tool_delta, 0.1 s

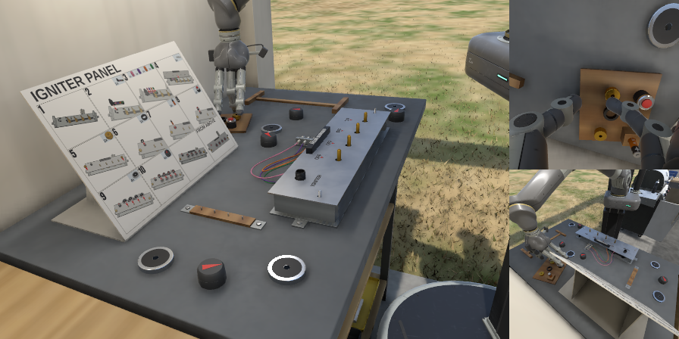R -83 372 1173, 0 100 0, -11 0 -99, 34, tips 0 -30 176, 30 125 157, 0 28 178, -30 124 157. Base. Camera 428, -3 46 89, 100 8 0

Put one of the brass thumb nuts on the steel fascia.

R500506496500500486501t500499500i500499500m500501500r500501500 B500500500
